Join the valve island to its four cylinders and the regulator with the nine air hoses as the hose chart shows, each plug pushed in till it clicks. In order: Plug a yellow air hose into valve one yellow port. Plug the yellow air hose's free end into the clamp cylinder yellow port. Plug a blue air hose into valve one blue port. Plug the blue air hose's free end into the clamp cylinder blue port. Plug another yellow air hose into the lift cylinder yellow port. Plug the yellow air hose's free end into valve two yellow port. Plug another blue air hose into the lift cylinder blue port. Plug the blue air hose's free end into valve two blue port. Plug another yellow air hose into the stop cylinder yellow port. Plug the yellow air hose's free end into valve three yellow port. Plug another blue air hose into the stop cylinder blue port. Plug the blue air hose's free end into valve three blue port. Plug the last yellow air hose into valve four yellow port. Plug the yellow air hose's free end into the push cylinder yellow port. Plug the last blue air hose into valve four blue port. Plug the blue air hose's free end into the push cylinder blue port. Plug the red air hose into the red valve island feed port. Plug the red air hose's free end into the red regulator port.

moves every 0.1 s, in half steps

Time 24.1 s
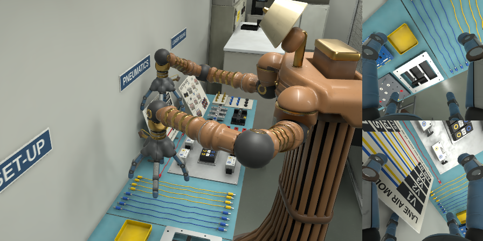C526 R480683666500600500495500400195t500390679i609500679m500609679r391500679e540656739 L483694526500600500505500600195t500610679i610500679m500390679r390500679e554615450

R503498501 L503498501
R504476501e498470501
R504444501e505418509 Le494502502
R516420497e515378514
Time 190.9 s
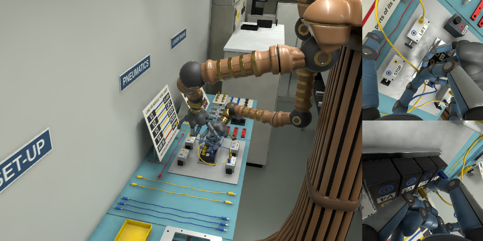C526 R542746670445564447452424457000t500528637i529501679m500477591r472501679e660681640 L529722671510594533541466584000t500507664i616500677m500492663r373500672e516600559

hold
Rr499499500
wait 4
R502500499
hold
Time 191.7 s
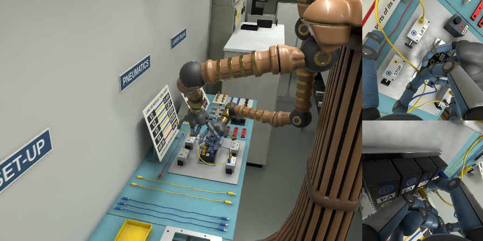C526 R542746670445564447452424457000t500528637i530501679m500477592r470500679e659681641 L529722671510594533541466584000t500507664i616500677m500492663r373500672e516600559

hold
hold
R509488506 L501506490499492498500
R519476516 L498514482498486497500
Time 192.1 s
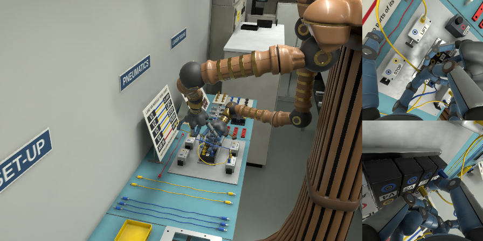C526 R543745671445564447452424457000t500528637i530501679m500477592r470500679e660681640 L529724670509594533538466586000t500507664i616500677m500492663r373500672e516600559

R528468523e495500496 L498518478499482494500
R529466524 L498518478499482494500
R527466525 L499518479499484494500
R526468524 L499514484500486496500
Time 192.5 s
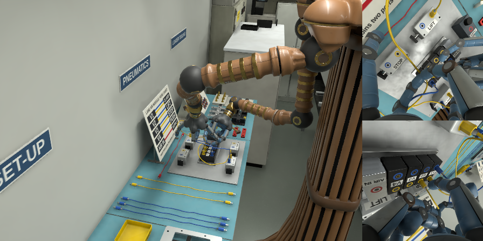C526 R549738677445565447451424457000t500529637i530501679m500477592r470500679e660681639 L528728666510594533525465590000t500507664i616500677m500492663r373500672e516604556

R524472520 L501508490
R518478514 L502500496500498500500
R510488508
L502498499
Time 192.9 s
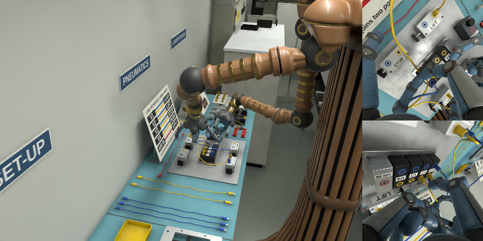C526 R552734680445564447452424457000t500528637i530501679m500477592r470500679e661681639 L528728665509594533523465591000t500507664i616500677m500492663r373500672e516604555

hold
hold
Lt500495494m500509499
Lt500513503m500484510
Lt500528516m500484510
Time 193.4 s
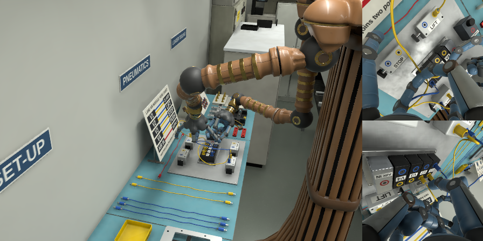C526 R552734680445564447452424457000t500529637i530501679m500477592r470500679e660681639 L528728665509594533523465591000t500509664i616500677m500492666r373500672e516604555

Lt500534519m500486508
Lt500537514m500486505
Lt500540508m500487503
Lt500540503m500487503
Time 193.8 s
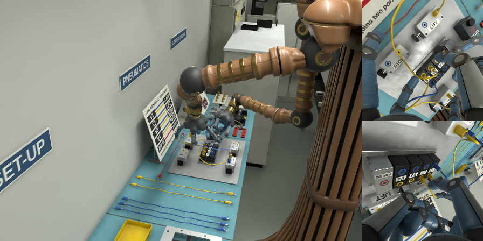C526 R552734680445564447452424457000t500528637i530501679m500477592r470500679e660681639 L528728665509594533523465591067t500558685i616500677m500471675r373500672e516604555

Lt500537498m500487503
Lt500532493m500487502
Lt500529491m500487501
Lt500521493m500487501
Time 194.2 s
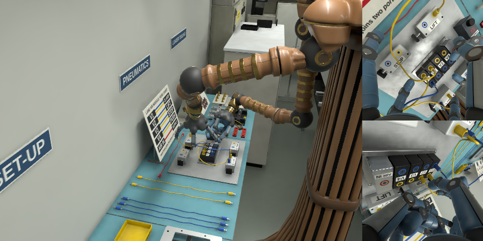C526 R552734680445564447452424457000t500528637i530501679m500477592r470500679e660681639 L528728665509594533523465591129t500604680i616500677m500455678r373500672e516604555

Lt500512496m500490501
Lt500508498
Lt500507498
Lt500504499
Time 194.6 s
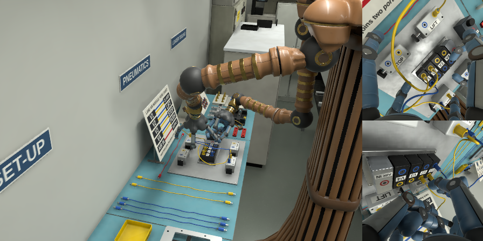C526 R552734680445564447452424457000t500528637i530501679m500477591r470500679e660681639 L528728665509594533523465591154t500620675i616500677m500446679r373500672e516604555

Lt500499500
Lt500497501
Lt500496501
Lt500497500
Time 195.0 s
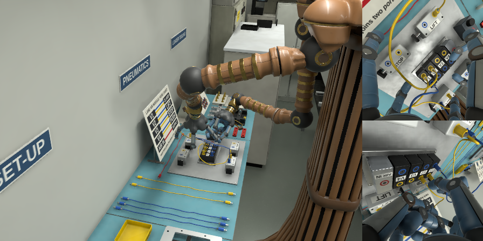C526 R552734680445564447452424457000t500528637i530501679m500477592r470500679e660681639 L528728665509594533523465591153t500618676i616500677m500446679r373500672e516604555

Lt500498500
hold
hold
hold
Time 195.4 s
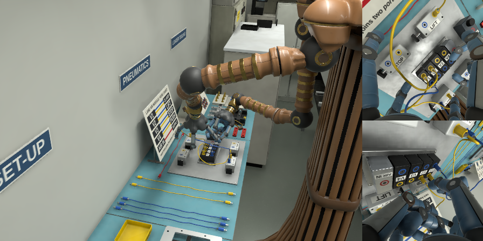C526 R552734680445564447452424457000t500529637i530501679m500477591r470500679e660681639 L528728665509594533523465591151t500616676i616500677m500446679r373500672e516604555

hold
hold
hold
hold
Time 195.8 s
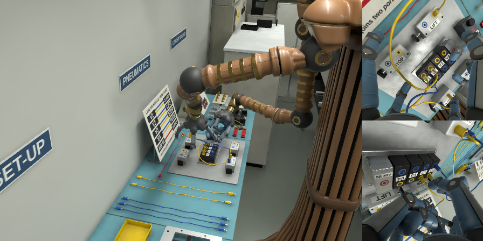C526 R552734680445564447452424457000t500528637i530501679m500477592r470500679e660681639 L528728665509594533523465591150t500616676i616500677m500446679r373500672e516604555

Ri509499500r491500500
Ri508499499r492500499
Ri519500505r481500505
Ri519500505r481500505
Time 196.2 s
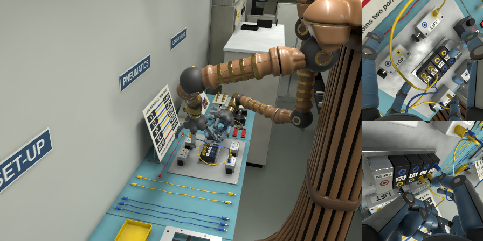C526 R552734680445564447452424457000t500529637i544500682m500477591r456500682e660681639 L528728665509594533523465591150t500616676i616500677m500446679r373500672e516604555

Ri520500504r480500504
Ri520500502r480500502
Ri520500501r480500501
Ri520500500r480500500
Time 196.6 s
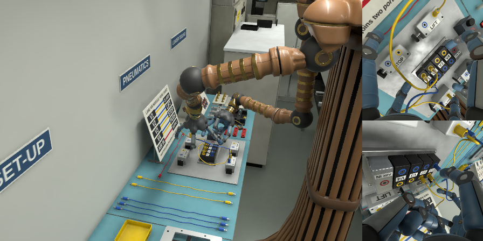C526 R552734680445564447452424457000t500528637i569500685m500477592r431500685e660681639 L528728665509594533523465591150t500616676i616500677m500446679r373500672e516604555

Ri520500499r480500499
Ri519500498r481500498
Ri516500497r483500497
Ri514500496r486500496
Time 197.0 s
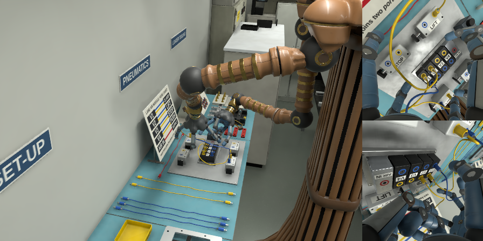C526 R552734680445564447452424457000t500529637i592500683m500477591r408500683e660681639 L528728665509594533523465591150t500616676i616500677m500446679r373500672e516604555

R506494501i512500496r487500496 L502492496
R522476517r492500497 L502466496
R540454534 L501436497e485456495
R550438547i502500499 L502414499
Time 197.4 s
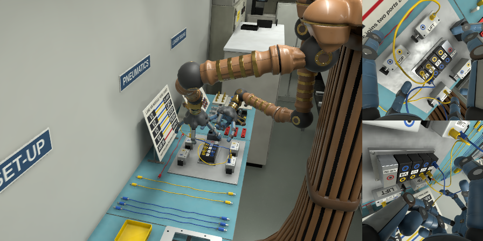C526 R558728685445565447451424457000t500528637i601500679m500477592r398500679e661681639 L528719665509594533523465591151t500616676i616500677m500446679r373500672e514599554

R556430552 L503404498
R553420552 L503400498
R545412543499498498500 L501402497
R530402526 L501410497
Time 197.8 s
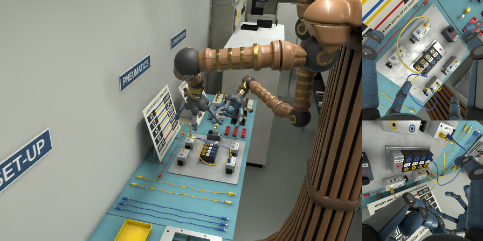C526 R569710695445565447451424457000t500528637i602500679m500477592r398500679e659681642 L528698665509594534523465591151t500616676i616500677m500446679r373500672e511585550

R515400512 L501426497
R506426501e491500527 L501456497
R502456499e504500526 L503484498
R500470496e508500524
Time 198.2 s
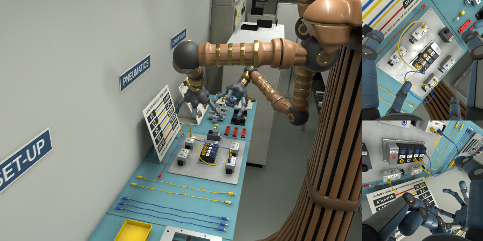C526 R570696696446565447451424457000t500528637i602500679m500477592r398500679e658681647 L528690665509594533523465591151t500616676i616500677m500446679r373500672e510579548

R501472497e507500522
R501472497e505500520
R501472497e505500520
R502480496e503500512
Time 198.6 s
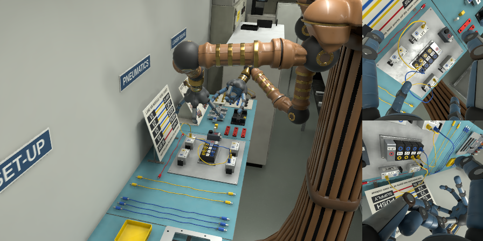C526 R569690696446565447451424457000t500528637i602500679m500477592r398500679e660681651 L528690665509594533523465591151t500616676i616500677m500446679r373500672e510579548

hold
hold
hold
Ri488500502r511500502
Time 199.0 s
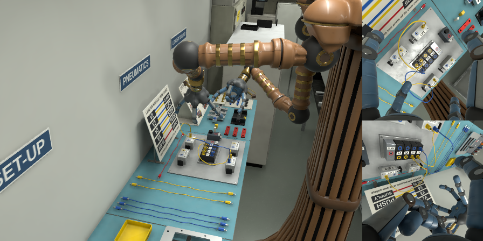C526 R570690696446565447451424457000t500528637i602500679m500477592r398500679e661681651 L528690665509594533523465591151t500616676i616500677m500446679r373500672e510579548

Ri480500504r520500504
Ri480500503r520500503
Ri480500502r520500502
Ri480500501r520500501
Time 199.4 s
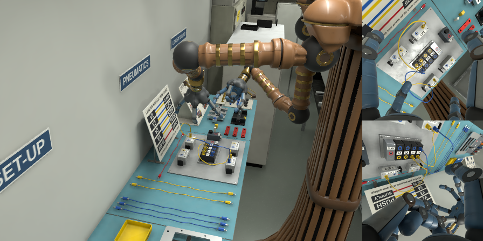C526 R570690696445565447451424457000t500528637i576500683m500477592r424500683e661681651 L528690665509594533523465591151t500616676i616500677m500446679r373500672e510579548

Ri480500500r520500500
Ri482500499r518500499
Ri484500499r517500499
Ri485500499r515500499
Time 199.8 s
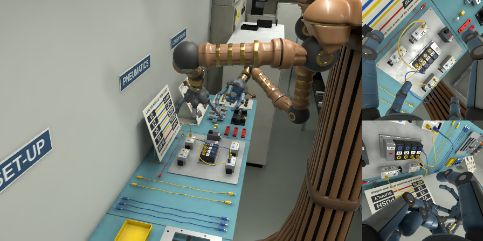C526 R569690696446565447451424457000t500529637i554500682m500477591r446500682e661681651 L528690665509594533523465591151t500616676i616500677m500446679r373500672e510579548

Ri486500499r514500499
Ri486500498r514500498
Ri486500498r514500498
Ri487500498r513500498 L500498493t500488503i530500481m500503500r481500485
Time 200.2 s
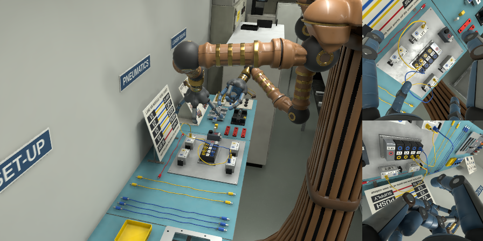C526 R570690696446565447451424457000t500528637i537500680m500477592r464500680e661681651 L528690665509594533523465591150t500615676i617500676m500446679r372500672e510579548

Rr509500498 L501502471498500501500t500482503m500509500
L502504442494500501500t500481502m500512494
L502506416492500503500t500487500m500512490
L503510402492502503500t500490500m500511487r497500497
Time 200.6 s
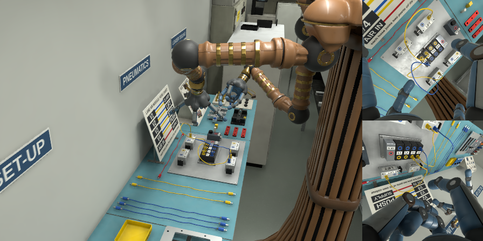C526 R569690696446565447451424457000t500529637i530500679m500477592r470500679e661681651 L528692652508595529524470592113t500593679i645500658m500460671r356500659e509576542

L500512394491502501500t500489500m500512490
L501510391489502502500t500486500m500512494
L501512391489502502500t500484500m500511498
R502498499 L501512391489502502500t500485500m500510499
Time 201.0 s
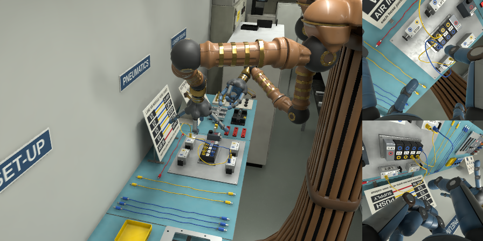C526 R569690696446565447451424457000t500528637i530500679m500477592r470500679e660681651 L527695628506597523525476594081t500574679i645500658m500474663r358500661e508572526

L501510391489500502500t500488500m500511499e504476439
R501498494 L502512390489500502500t500488500m500506499e507474444
R500500469500502500500 L502512390489502502500t500488500m500505500
R496500441501504502500 L502512390489502502500t500488500
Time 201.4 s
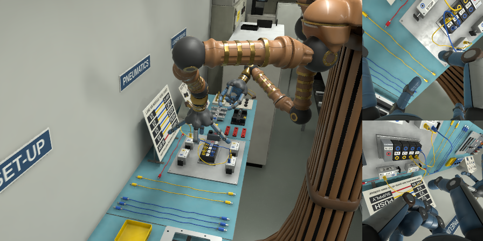C526 R569690692445565447451424458000t500529637i530500679m500477592r470500679e663681650 L527697604505599516527483595056t500558679i645500658m500483663r358500661e510567512

R496500418503506501500 L502510390489502502500t500488500m500502500
R494500403502506499500 L502510390489500502500t500488498
R492500392500506500500 L502512393489500502500t500488493
R492500389501508502500 L499514392488502503500t500488489e525506423
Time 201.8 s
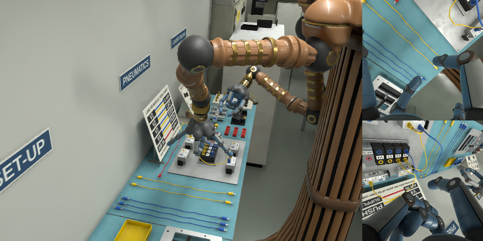C526 R567691671443566451448425459000t500528637i530500679m500477592r470500679e680678643 L527700580503600509528491596038t500542674i645500658m500484663r358500661e514563497

R493502389501508502500 L500516394488502503500t500491489e532522414
R493502389499506503500 L501524396489500502500t500489491e538536410
R493500389499506503500e538478486 L503544406492500503500t500488495e536546426
R493502389501508502500e552478482 L503566421492502503500t500490498e538574436
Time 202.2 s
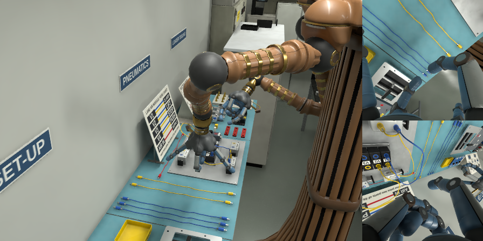C526 R564691647441566454446425461000t500529637i530500679m500477592r470500679e695673637 L526708558501600503529497596024t500527663i645500658m500484663r358500661e522570478

R491502390501508502500e551476483 L502584450494502501500t500493500e528588462
R492500392501508502500e540474485 L501596471497500502500t500495500
R493502394501506502500e530482484 L503606489497500502500t500495500
R493502394498506501500 L503606501t500495500e507590519
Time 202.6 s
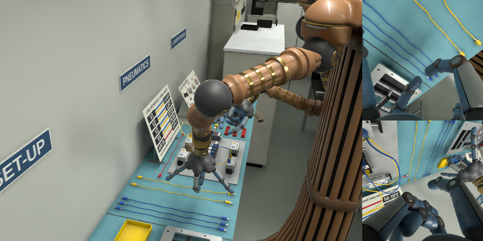C526 R561692623439567458445426463000t500529637i530500679m500477591r470500679e704668634 L526730552501600500529500596016t500520663i645500658m500484663r358500661e526588474

R492502392498508501500 L502598503t500499499m500501499e531608497
R494502391501508502500 L503590501t500497497i498500502m500506496r498500498e557622479
R497500396501506502500 L504574500t500497500i501500499m500501500r496500496e546594488
R496500406501504502500e490508514 L504554500t500497499i499500501m500503498r497500497e522554505
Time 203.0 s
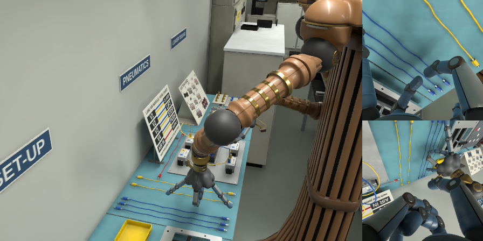C526 R559692600436567462443426466000t500528637i530500679m500477592r470500679e706666630 L526749552501600500529500596010t500516662i645500658m500487661r358500662e534611473

R494502426500504500500e484514524 L501528502t500494497i495500504m500508495r500499500
R495500447500504500500e482512521 Lt500500501i501500499m500498502r497500497
R499500472e490506511 Lm500495503r495500496
Re496504505 Lr495500496
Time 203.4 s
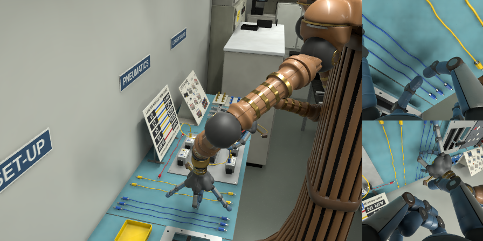C526 R558693590436567464442426466000t500529637i530500679m500477591r470500679e704668634 L526751552500600500529500596009t500515662i645500658m500486662r359500662e535613474

Lr495500496
Lr497500497
Lr498500498
hold
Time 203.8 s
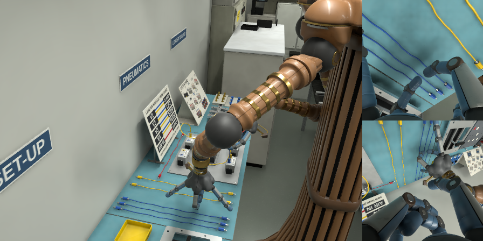C526 R558692590436567463442426466000t500528637i530500679m500477592r470500679e704668634 L526751552500600500529500596012t500516663i646500658m500484663r357500660e535613473

R502500503 L502498503r496500496
R503500505 L503498505
hold
R502498503
hold
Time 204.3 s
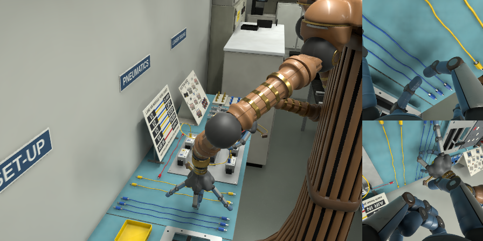C526 R558693591436567463442426466000t500529637i530500679m500477591r470500679e704668634 L526751553500600500529500596012t500516663i646500658m500484663r357500660e535614474

hold
L501516502500502500500
L499532503500506500500e515534505
L499540503500508500500e526548500
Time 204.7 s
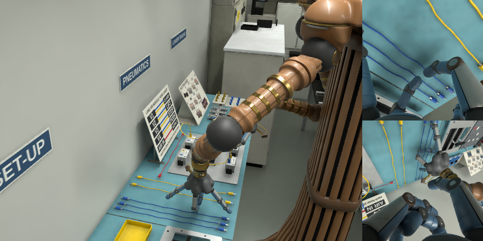C526 R558693591436567463442426466000t500528637i530500679m500477592r470500679e704668634 L526756553501600500532500595012t500516663i646500658m500484663r357500660e536617474

L500538500500508500500e519538505
L500532500501506502500
L501526502501504502500
R504500502 L501524502
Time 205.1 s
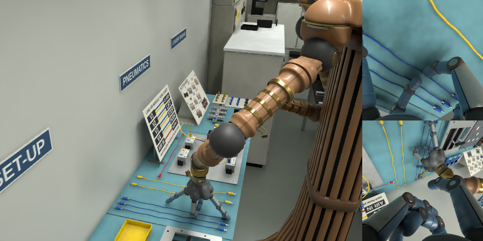C526 R558693591436567463442426466000t500529637i530500679m500477591r470500679e704668634 L525763553501600500536499593012t500516663i646500658m500484663r357500660e539623476

L503522501498502501500
L503512501
Lr497500498
Lr496500496
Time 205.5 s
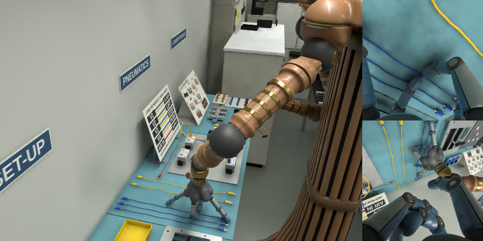C526 R558693591436567463442426466000t500528637i530500679m500477592r470500679e704668634 L526765553500600500536500593011t500515662i646500658m500485662r355500659e539624478

Lt500501501m500499501r498500498
Lt500498501m500502501
Lt500496501m500504501
Lt500496501
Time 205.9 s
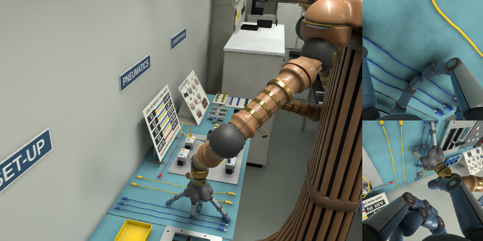C526 R558693591436567463442426466000t500529637i530500679m500477592r470500679e704668634 L525765553500600500536500593004t500512662i646500658m500488662r354500657e539624477

Lt500496501m500504501
Lt500496501m500504501
Lt500496501m500504501
Lt500497497i499500501m500505496r501500501
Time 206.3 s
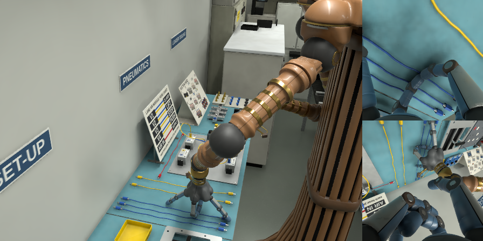C526 R558693591436567463442426466000t500528637i530500679m500477591r470500679e704668634 L525765553500600500536500593000t500508663i646500657m500491663r354500657e539624477

Lt500489490i494500505m500518485r506500505
Lt500481483i493500506m500528473r507500506
Lt500480482i492500506m500529471r508500506
Li492500506r508500506
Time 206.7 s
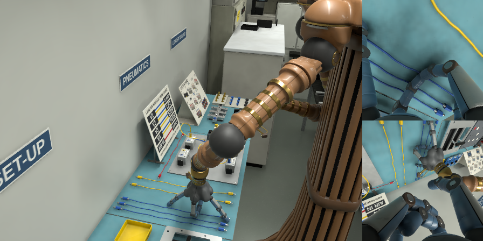C526 R558693591436567463442426466000t500529637i530500679m500477592r470500679e704668634 L525765553500600500536500593000t500507662i639500663m500492662r361500663e539625477

Li492500506m500529471r508500506
Li492500506r508500506
hold
Lt500480481i492500506r508500506
L503500501
L503482501
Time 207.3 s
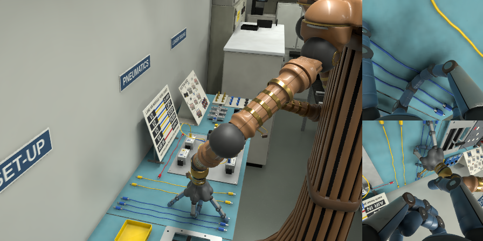C526 R558693591436567463442426466000t500528637i530500679m500477592r470500679e704668634 L526764553500600500536500593000t500507663i636500666m500492662r365500666e539624477

L501462502i492500506r508500506
L499450503i492500505r507500505
L498446501500502500500r504500502
L498436501i497500502r501500500
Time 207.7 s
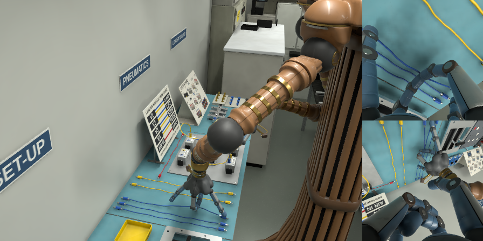C526 R558693591436567463442426466000t500529637i530500679m500477591r470500679e704668634 L525754553500600500537500593000t500506663i626500673m500492662r375500674e537618474

L494422501500502500500i496500502r498500499e489452479
L492408503500504500500i497500501e486442478
L492400503499506498500i499500501e483432480
L490394504i497500501
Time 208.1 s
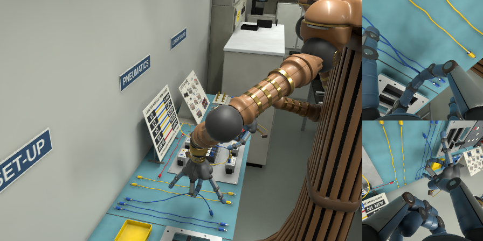C526 R558693591436567463442426466000t500528637i530500679m500477591r470500679e704668634 L523733553500600500540500592000t500506663i625500674m500492662r373500673e534605469

R500502500 L490394504499504498500i498500501
R488518491498502501500 L489394505500506500500i501500499
R471536480498504501500 L484398505500506500500i498500500
R459554469500504500500 L480404505499506498500i498500501
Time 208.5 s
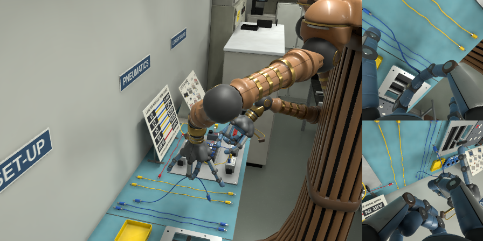C526 R553698587435567464442425468000t500529637i530500679m500477592r470500679e701670633 L520711553499600500543500590000t500506663i621500675m500492662r373500672e532589466

R450564465500506500500 L477412505499506498500i496500502
R445570461500506500500 L471416506499508498500i496500502
R444574459500506500500 L466422507499508498500i497500501e494442501
R442574460500506500500e425526516 L469432507500506500500e497456499
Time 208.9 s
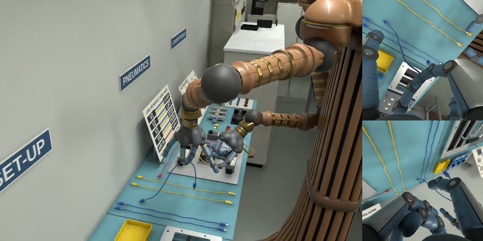C526 R540714579434567467440426470000t500529637i530500679m500477591r470500679e689674632 L512693554500600500548500588000t500506663i617500677m500492662r373500672e530574466

R444576462498506501500e420528524 L475442506500504500500i499500500
R445578464498506501500 L482454504500504500500
R444576467 L490460504
R448574473 L497464502
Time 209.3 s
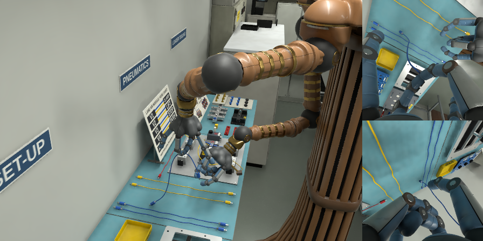C526 R527731571432567469439426472000t500529637i530500679m500477592r470500679e672679636 L509684555500600500550500586000t500506663i616500677m500492662r373500672e530566465

R456570478500500500500 L499464503
R466558483 L501466502
R474542488 L503470501
R487522494 L504480502
